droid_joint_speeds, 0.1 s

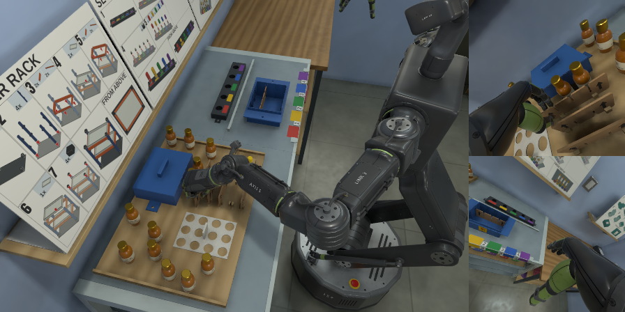R joints 47 100 -1 124 103 -92 33, 313 -372 1168, 0 0 -100, 100 0 0, 96, tips 15 -12 123, 21 106 124, 4 106 125, -13 107 122, -28 104 102. L joints 75 79 -87 100 52 -47 53, 517 456 883, 10 2 -99, -96 -26 -10, 14, tips 15 -32 124, 24 -62 125, 6 -61 126, -10 -40 66, -21 -39 60. Torso joints 388. Base. Camera 112 956 1778, 32 -58 -75, -88 -48 0

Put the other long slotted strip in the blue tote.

[0.00, 0.00, 0.00, 0.00, 0.00, 0.00, 0.00, 0.00, 0.000, 0.000, 0.000, 0.000, 0.000, 0.000, 0.000, 0.000, 0.000, 0.000, 0.000, 0.000, 0.000, 0.000, 0.000, 0.00, 0.00, 0.00, 0.00, 0.00, 0.00, 0.00, 0.94, 0.000, -0.025, 0.000, 0.000, 0.025, 0.000, 0.000, 0.025, 0.000, 0.000, 0.000, 0.000, 0.000, 0.000, 0.000, 0.000, 0.000, 0.000, 0.00]
